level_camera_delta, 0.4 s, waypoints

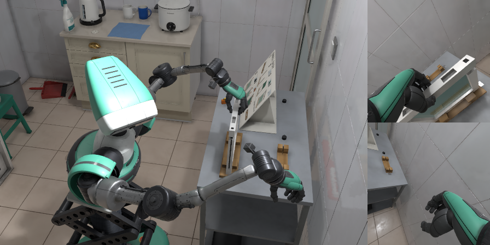R 301 932 814, 0 100 0, 91 0 41, 30, tips 15 25 125, 21 69 125, 4 69 126, -13 70 121, -27 72 109. L 217 1003 1369, 1 100 -1, -95 1 30, 19, tips 16 -31 124, 21 -66 125, 4 -65 124, -13 -63 122, -27 -64 109. Base. Camera 2049, -1 61 79, 100 1 0

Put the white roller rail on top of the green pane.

R500500500500500500499t500500500i500500501m500500500r500500500l500500500 L500511500500500500485t499483495i500513497m501503499r501503499l500500500 B500500500
